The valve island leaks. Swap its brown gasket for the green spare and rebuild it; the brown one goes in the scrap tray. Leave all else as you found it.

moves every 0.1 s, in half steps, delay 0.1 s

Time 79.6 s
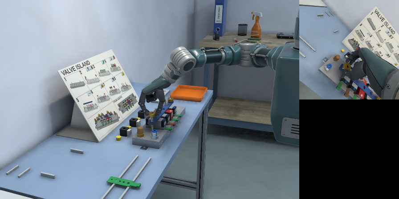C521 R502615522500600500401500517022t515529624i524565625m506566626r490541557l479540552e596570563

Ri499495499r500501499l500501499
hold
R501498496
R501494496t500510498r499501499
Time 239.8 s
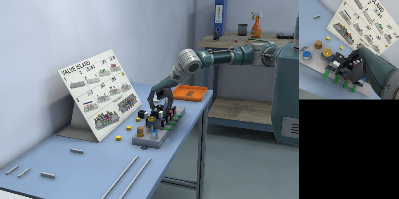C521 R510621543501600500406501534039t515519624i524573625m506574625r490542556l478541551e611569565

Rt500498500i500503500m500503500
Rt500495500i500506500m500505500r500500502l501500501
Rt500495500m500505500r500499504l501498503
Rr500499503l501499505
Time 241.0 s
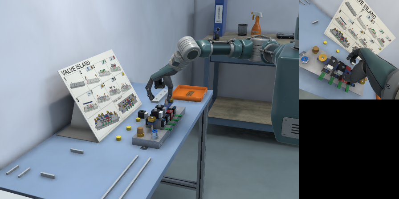C521 R508607547501600500406501534051t515514624i524580625m506580625r490540566l478539558e608566565

R453524574
R454538576500502502500
R458548571e470512495
R464562561
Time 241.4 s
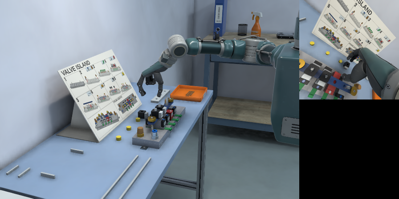C521 R498613563501600499406501534051t515514624i524580625m506580625r490540566l479539559e602568565

R471570547
R477572533
R485560522
R493542514
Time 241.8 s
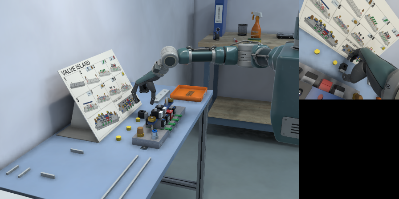C521 R492627572501600499406501534051t515514624i524580625m506580625r490540566l479539559e598573563

R497522505
R498508500500500502500
hold
hold
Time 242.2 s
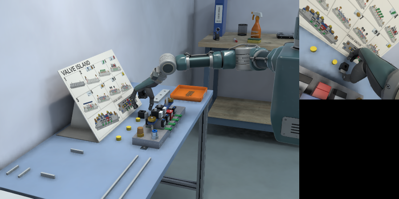C521 R491631574500600500406500534051t515514624i524580625m506580625r490540566l479539559e597574563

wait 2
R503502495
R505508495
R505522497
R501534498t500503500i500497500m500497500
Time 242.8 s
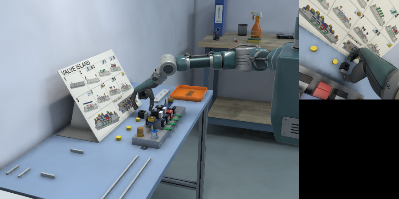C521 R492634574500600500406500534051t515514624i524580625m506580625r490540566l479539559e597575563

R500532498t500505500i500495500m500495500
R501522496t500505500i500495500m500495500
R501508498i500499500m500499500
Rt500508499i500497499m500497499r500501498l500500498
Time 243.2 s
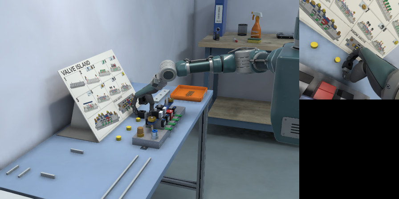C521 R492639574500600500406500534042t515518624i524576625m506576625r490540566l479539559e597577562

Rt501512498i499494499m500495499r500500497
Rt500507499i500496500m500496499r500500497l501500497
Rt500509499i499495500m500495499r500500497
Rr500500497l501501498
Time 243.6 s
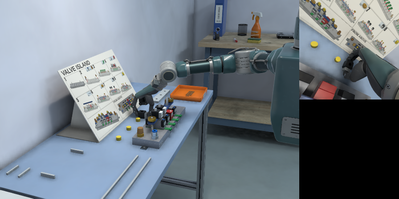C521 R492639574500600500406500534037t515522624i524574625m507574625r490540563l479539557e597577562

Rt501510498i499494499m500494499r500500497l500500498
Rt501511498i500493499m500493499r500500497l500500498
hold
Rr500501497l500501498
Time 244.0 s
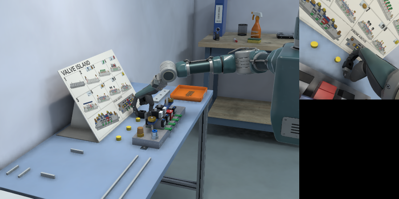C521 R492639574500600500406500534036t515522624i524573625m507573625r490540559l479540554e597577562

R503496497
R509476494
R514452492r500501499l500501499
R522422490e523466510
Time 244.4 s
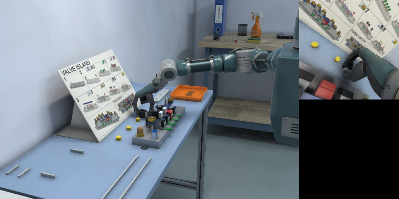C521 R493634573500600500406500534036t515522624i524573625m507573625r490541557l478541552e599576563

R529406486
R539398484r499501499l500501499
R546402480
R558412477
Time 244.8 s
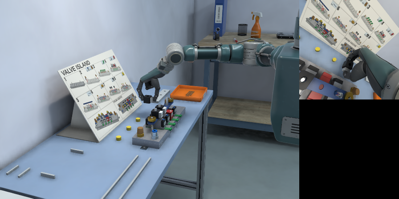C521 R500615571499600500406499534036t515522624i524573625m507573625r490542556l478542551e607568565

R569430472
R575466470
R573498471
R552518478
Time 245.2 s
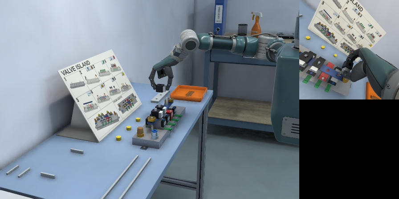C521 R515607566499600500406499534036t515522624i524573625m507573625r490542556l478542551e621564565

R528522487
R509516494
hold
hold
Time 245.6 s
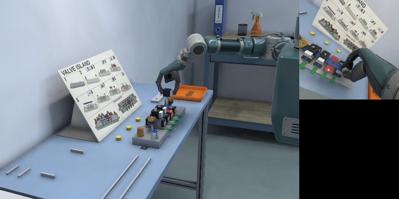C521 R518610564500600500406500534036t515522624i524573625m507573625r490542556l478542551e624565565

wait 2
R500502500
R499508502500500498500
R498512500
R500510498
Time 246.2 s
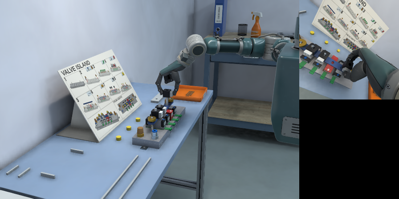C521 R518612565501600499406501534036t515522624i524573625m507573625r490542556l478542551e624565565

R499508496
R501510498
hold
hold
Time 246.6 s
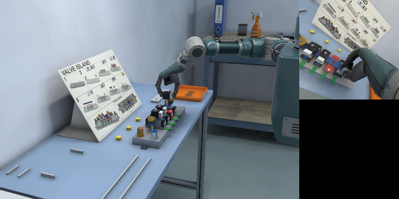C521 R518613565501600499406501534036t516521624i524573625m507573625r490542556l478542551e624566565

hold
R500520498
R500538498
R500540498
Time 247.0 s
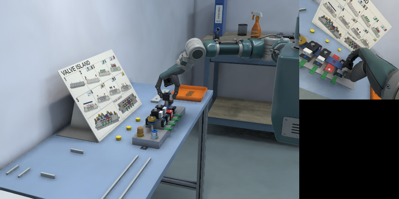C521 R518617565501600499406501534036t516521624i524573625m507573625r490542556l478542551e623567565

R500526498t501509499i499496500m499496499r500501500
R501514498t500503500i500499500m500499500r500501500
Rt499500500i500501500m500501500r500499500
R502504500t500499500i500502500m500502500r500499500
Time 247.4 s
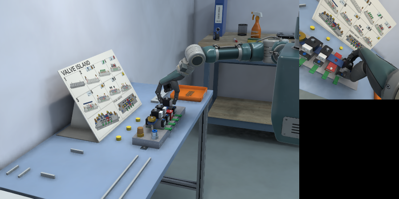C521 R518621565501600500406501534038t516520625i524573626m507573625r490543556l478542551e623567565

Rt500499500i500502500m500502500
Rt500498500i500503500m500503500
Rt500494500i500506500m500506500r500500501l500499501
Rr500498503l501497503
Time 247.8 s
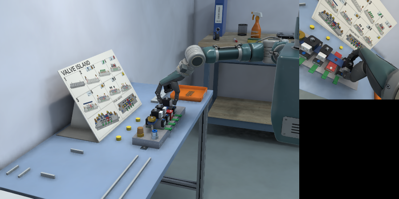C521 R518621565501600499406501534045t516517625i524577626m507577625r490542556l478542551e623568565

Rt499496500r500499506l500499503
Rr500499504l501499505
R499496496r500500503l501499504
R499484496r500500502l500500503e502488501
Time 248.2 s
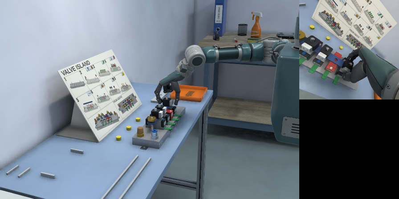C521 R518621565501600499406501534052t515513625i524580626m507580625r490540562l479540556e623567565

R501470496r500500502l500500502
R501450498r500500502l500500502
R497440497t500503500i500497500m500497500r500500503l501499502
R468438498t500508500i500491500m500491500
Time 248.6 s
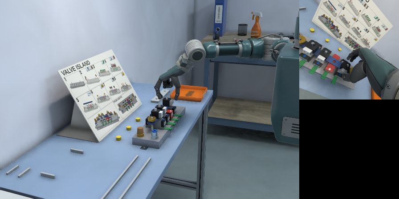C521 R518612565501600500406501534051t515513625i524580626m507580625r490540564l478539559e623565565

R437452496t500502500i500499500m500499500
R416490493t500507499i500497499m500497499r500500499l500500499
R412530494502500501500t500503500i500495500m500496500r500500501l500500501
R422564495t500505500i500495500m500495500r500500501l500500501
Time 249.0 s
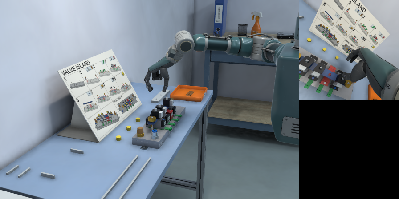C521 R502610564501600499406501534038t515520624i524574625m507574625r490540565l479539559e607566565

R431578497t500503500i500496500m500496500r500500501l500500501
R441578497500500502500t500505499l500500499
R447570495t500501500l500500499e449526486
R462550495t500503500i500498500m500498500r500500499
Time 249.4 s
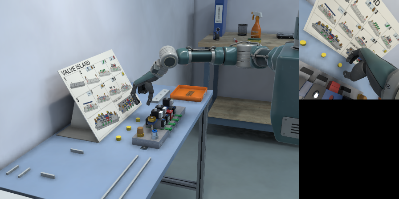C521 R488627564501600500406501534031t515524624i524570625m507570625r490540566l478539559e595573563

R477530498t500499500i500499500m500499500r500500499
R491514498r500501500
Ri500501500r500500501
hold
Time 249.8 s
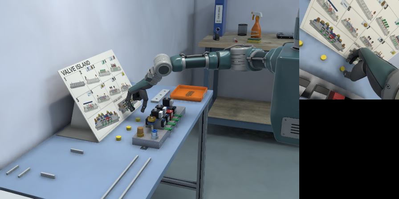C521 R486630564500600500406500534030t515524624i524569625m507569625r490540566l478539559e592574562

hold
hold
R504522499
R506544499t500502500i500498500m500498500
R504552499t500504500i500495500m500496500
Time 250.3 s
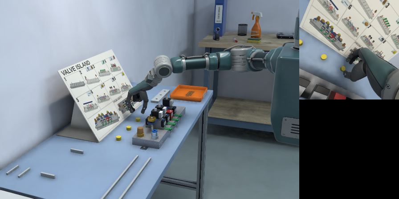C521 R487636564500600500406500534029t515525624i524569625m507568625r490540566l478539559e592576561

R501538498t500504500m500496500
R501520498t500504500i500496500m500496500
Rt500501500i500499500m500499500r500500499
Rt500506499i499497499m500497499r500500498l501500499
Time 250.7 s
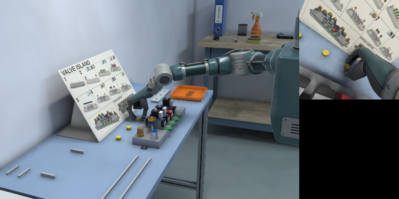C521 R487640564500600500406500534021t515528624i524564625m507564625r490540566l478539559e592578561

Rt500503500i500496500m500497500r500500499l501500500
Rt500503500m500496500
Rt500500501i500497501m500496501r500500501l500500501
Rt500498500i500495500m499500500
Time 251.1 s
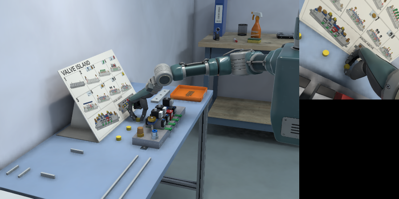C521 R487639564500600500406500534015t515530625i524561626m507561626r490540566l479539559e592578561

Ri500494500m500501500
R501500498t500503499i500499499m500498499
Rt501509498i499499499m500496499r500500499l500500499
Rr500500497l500500497
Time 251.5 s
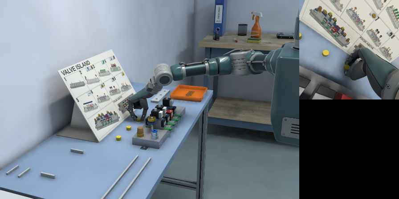C521 R487640564500600500406500534013t515531624i524559625m506560625r490540566l479539559e592578561

Ri499498499l501500497
Ri499496499m500496499r500500497
Rt501508498r500500497l501501498
Rl500500498
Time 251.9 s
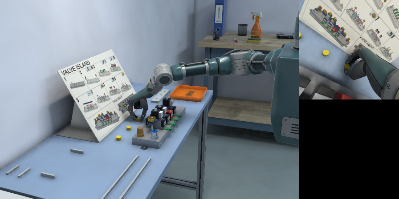C521 R487640564500600500406500534013t515531624i523559625m506560625r490540562l479539556e592578561

Rr500500497l500500498
R503496497r500500497l500500498
R512478497
R522456498
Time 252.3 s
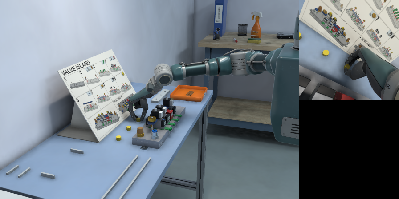C521 R488637564500600500406500534013t515531624i523559626m506560625r490540559l479540553e593578561

R535430499t500508498m500496498r500501498l500501499
R545414499e543460516
R551406499m500495498l500501499
R555408498t500510498i500495499r499501499l500501499
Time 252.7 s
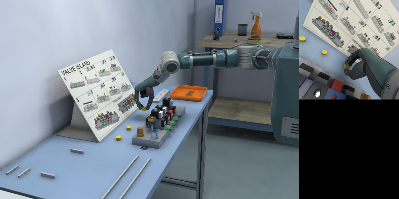C521 R497620564499600500406499534013t515531624i523559626m507560625r490541557l478541552e602571564

R562414499t501511497i499495498m499494497l500501499
R568424499r500501499l500501499
R574458499i499495498r500502499
R574492499
